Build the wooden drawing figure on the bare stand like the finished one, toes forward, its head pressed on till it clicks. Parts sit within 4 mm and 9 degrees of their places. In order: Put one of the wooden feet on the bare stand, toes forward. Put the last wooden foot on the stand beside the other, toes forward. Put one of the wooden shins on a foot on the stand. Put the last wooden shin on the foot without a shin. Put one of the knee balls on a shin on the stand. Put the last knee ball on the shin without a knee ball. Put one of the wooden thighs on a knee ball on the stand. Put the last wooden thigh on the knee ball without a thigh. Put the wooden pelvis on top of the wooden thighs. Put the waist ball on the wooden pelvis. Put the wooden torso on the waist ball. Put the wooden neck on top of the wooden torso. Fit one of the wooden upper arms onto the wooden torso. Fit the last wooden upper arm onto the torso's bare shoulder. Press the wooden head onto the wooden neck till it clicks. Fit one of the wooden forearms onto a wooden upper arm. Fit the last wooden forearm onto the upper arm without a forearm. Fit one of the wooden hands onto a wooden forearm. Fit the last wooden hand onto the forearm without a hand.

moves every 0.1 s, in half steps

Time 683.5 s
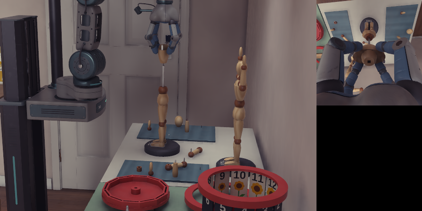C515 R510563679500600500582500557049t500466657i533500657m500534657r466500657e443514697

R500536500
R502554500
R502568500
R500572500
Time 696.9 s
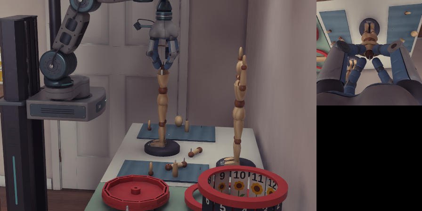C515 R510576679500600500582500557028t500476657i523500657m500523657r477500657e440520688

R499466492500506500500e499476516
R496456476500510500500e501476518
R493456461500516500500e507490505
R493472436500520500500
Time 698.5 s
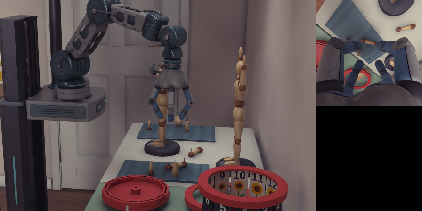C515 R518614634500600500600500493049t500466657i534500657m500534657r466500657e459529671

R522608476500528500500
R521608482498528500500
R518602487498526498500e535548478
R511578492498516498500e522540484
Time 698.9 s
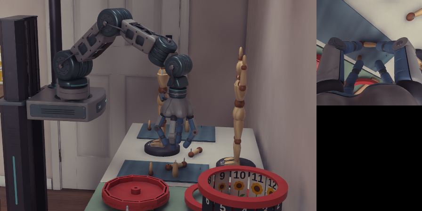C515 R522636630499600501596501473049t500466657i534500657m500534657r466500657e469539665

R503550495
R502524502
hold
hold
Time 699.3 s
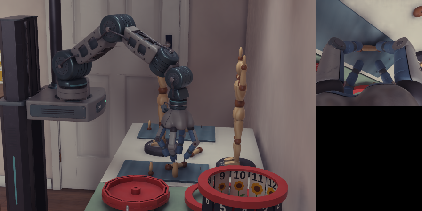C515 R523643629500600500596500471049t500466657i534500657m500534657r466500657e470543664

hold
R502518500
R502536500
R500544500
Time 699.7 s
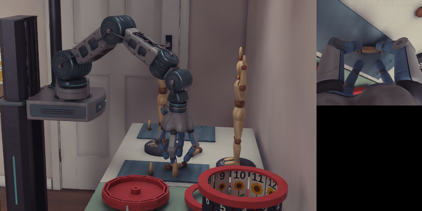C515 R523647629500600500596500471049t500466657i534500657m500534657r466500657e471544663

R500540502
R500524500
R500510500
hold
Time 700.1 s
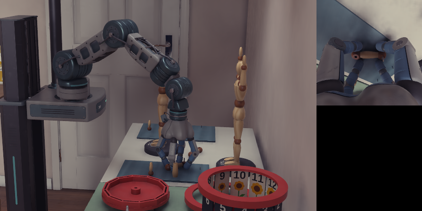C515 R523653629500600500596500471049t500466657i534500657m500534657r466500657e473547662

hold
hold
Rt500505500i496500500m500496500r505500500
hold
Ri496500500
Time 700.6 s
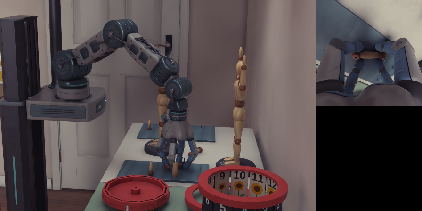C515 R523653629500600500596500471044t500469657i532500657m500532657r469500657e473547662

Rt500505500i496500500m500496500r505500500
Rt500505500i496500500m500496500r505500500
Ri496500500m500496500
Rt500505500i496500500m500496500r505500500
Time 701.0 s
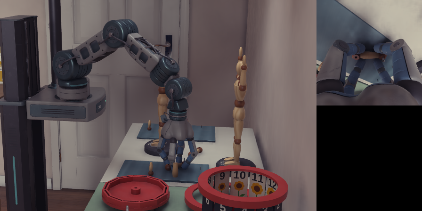C515 R523653629500600500596500471034t500474657i527500657m500527657r474500657e473547662

Rt500505500i496500500m500496500r505500500
Rt500505500i496500500m500496500
Rt500499500i496500500m500496500r499500500
Ri496500501m500496501r499500500
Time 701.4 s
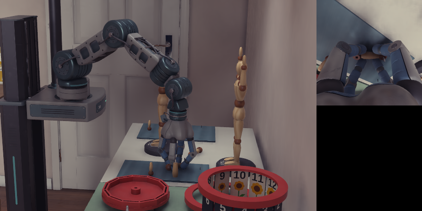C515 R523653629500600500596500471027t500478658i523500657m500523657r477500658e473547662

R500500500i496500500m500496500
Rt500502499i499500499m500499499r502500499
Rt500506498i494500497m500494497r508500497
Rt500510496i488500494m500488494r514500494
Rt500511496i485500493m500485493r516500493
hold
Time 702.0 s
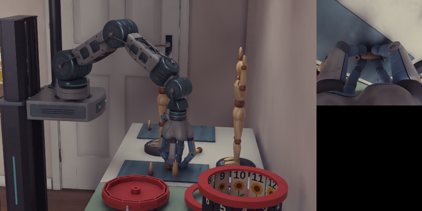C515 R523653629500600500596500471023t500479657i520500657m500521657r478500657e473547662

Rt500509496
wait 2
R500482500500498500500
R502460502500496500500
R506428509500488500500
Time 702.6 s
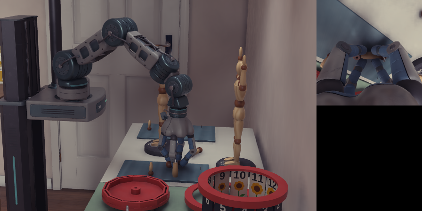C515 R523649629500600500596500472023t500479657i520500657m500521657r478500657e472545663

R509406519500480500500
R515394528500476500500
R518392535500474500500e481462530
R519392541500474502500
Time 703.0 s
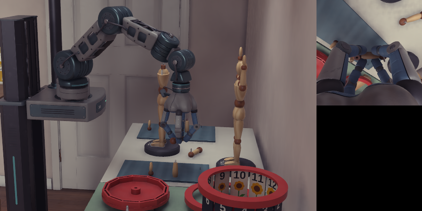C515 R526627635500600499599499488023t500479657i520500657m500521657r478500657e468536669

R516394544500476502500
R515398550502474502500
R513398552502474500500
R510400555500474500500
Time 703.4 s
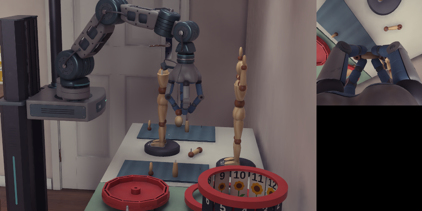C515 R529605645500600500600500507023t500479657i520500657m500521657r478500657e465528676

R508402559500474502500
R505404564500474502500i487501494r514501493
R500408567500474502500i487501494r514501493
R492412572500474500500i487501494m501486493r514501493
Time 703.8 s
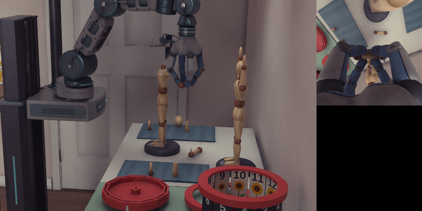C515 R530585658500600499597500526023t500479657i520500657m500521657r479500657e462522684

R488418579502476500500i487501494m501486493r514501493e482470550
R478426585500476502500i487501494m501487493r514501493e476468551
R469438591500474502500i487501494m501487494r514501494
R457458589500474502500i487502494m501487494r514502494
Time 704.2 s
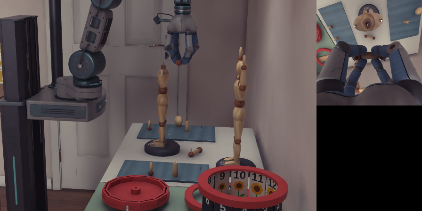C515 R525569676500600499590500544023t500479657i520500657m500521657r479500657e456516694

R448478586500476502500i487502494m501487494r514502494
R450506574500480502500i487502494m501487494r514502493
R455530559502486502500i487502494m501487494r514502493
R469542534502492502500i487502494m501487494r514502493e462496517
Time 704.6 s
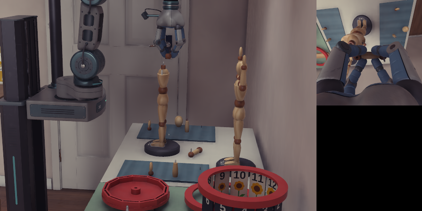C515 R515568692500600500582500557023t500479657i520500657m500521657r479500657e444514698

R485540517i487502494m501487494r514502493
R495526509500500500500i487502494m501487494r514502493
R498510500i487502494m501487494r514502493
Ri487502494m501487494r514502493
